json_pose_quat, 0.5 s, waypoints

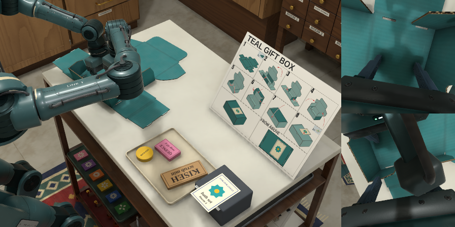R 503 -108 86, 1 0 -100, 100 0 1, 82. L 508 -16 18, 0 -26 -97, -100 -1 0, 76. Base. Camera -211 -1088 1108, 49 52 -70, 72 -70 -1
{"right": {"position": [0.503, -0.108, 0.086], "rotation": [0.003, 0.706, 0.708, 0.005], "gripper": 0.082}, "left": {"position": [0.508, -0.016, 0.018], "rotation": [0.093, 0.705, -0.697, 0.093], "gripper": 0.076}, "base": [0.000, 0.000, 0.000]}

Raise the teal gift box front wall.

{"right": {"position": [0.504, -0.110, 0.077], "rotation": [0.012, 0.706, 0.708, 0.009]}, "left": {"position": [0.466, -0.016, 0.102], "rotation": [0.093, 0.705, -0.697, 0.095], "gripper": 0.040}}
